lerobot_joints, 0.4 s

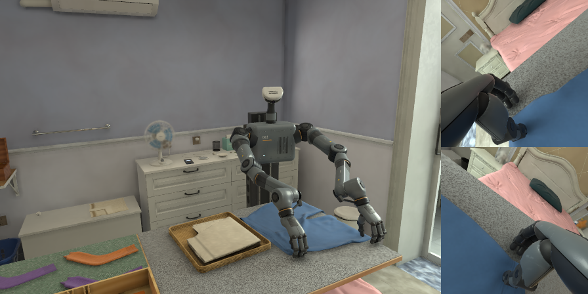R joints 62 15 -29 34 32 -51 14, 804 -182 851, 0 0 -100, 99 10 0, 41, tips 16 18 123, 26 76 125, 6 76 125, -15 76 121. L joints 69 29 -77 49 50 -50 61, 792 158 850, 0 0 -100, -98 -19 0, 41, tips 17 -18 123, 26 -75 125, 6 -76 125, -15 -76 121. Torso joints 638. Base. Camera 1814 -698 1541, -95 20 -22, 21 98 -3
{"right_j1.pos": 61.5, "right_j2.pos": 15.4, "right_j3.pos": -28.8, "right_j4.pos": 33.8, "right_j5.pos": 32.1, "right_j6.pos": -50.7, "right_j7.pos": 14.4, "right_grip.pos": 42, "right_thumb_x.pos": 15.9, "right_thumb_y.pos": 18.4, "right_thumb_z.pos": 123.4, "right_index_x.pos": 26.2, "right_index_y.pos": 75.6, "right_index_z.pos": 124.7, "right_middle_x.pos": 5.6, "right_middle_y.pos": 75.7, "right_middle_z.pos": 124.6, "right_ring_x.pos": -15.2, "right_ring_y.pos": 76.1, "right_ring_z.pos": 121.0, "left_j1.pos": 69.2, "left_j2.pos": 28.6, "left_j3.pos": -76.5, "left_j4.pos": 49.2, "left_j5.pos": 49.8, "left_j6.pos": -50.1, "left_j7.pos": 60.8, "left_grip.pos": 43, "left_thumb_x.pos": 16.7, "left_thumb_y.pos": -18.0, "left_thumb_z.pos": 123.4, "left_index_x.pos": 26.1, "left_index_y.pos": -75.4, "left_index_z.pos": 124.7, "left_middle_x.pos": 5.6, "left_middle_y.pos": -75.6, "left_middle_z.pos": 124.7, "left_ring_x.pos": -15.2, "left_ring_y.pos": -76.0, "left_ring_z.pos": 120.9, "t1.pos": 638.5, "forward.pos": 0.0, "left.pos": 0.0, "turn_left.pos": 0.0}

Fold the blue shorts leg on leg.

{"right_j1.pos": 61.3, "right_j2.pos": 15.7, "right_j3.pos": -28.6, "right_j4.pos": 34.6, "right_j5.pos": 31.9, "right_j6.pos": -51.4, "right_j7.pos": 14.5, "right_grip.pos": 43, "right_thumb_x.pos": 16.5, "right_thumb_y.pos": 17.9, "right_thumb_z.pos": 123.6, "right_index_x.pos": 25.7, "right_index_y.pos": 75.7, "right_index_z.pos": 124.7, "right_middle_x.pos": 5.6, "right_middle_y.pos": 75.7, "right_middle_z.pos": 124.5, "right_ring_x.pos": -14.8, "right_ring_y.pos": 76.2, "right_ring_z.pos": 120.9, "left_j1.pos": 69.2, "left_j2.pos": 28.9, "left_j3.pos": -76.3, "left_j4.pos": 49.7, "left_j5.pos": 49.6, "left_j6.pos": -50.3, "left_j7.pos": 60.9, "left_grip.pos": 43, "left_thumb_x.pos": 17.0, "left_thumb_y.pos": -18.1, "left_thumb_z.pos": 123.5, "left_index_x.pos": 26.7, "left_index_y.pos": -75.4, "left_index_z.pos": 124.7, "left_middle_x.pos": 5.6, "left_middle_y.pos": -75.6, "left_middle_z.pos": 124.7, "left_ring_x.pos": -14.8, "left_ring_y.pos": -76.1, "left_ring_z.pos": 120.8, "t1.pos": 638.2, "forward.pos": 0.0, "left.pos": 0.0, "turn_left.pos": 0.0}
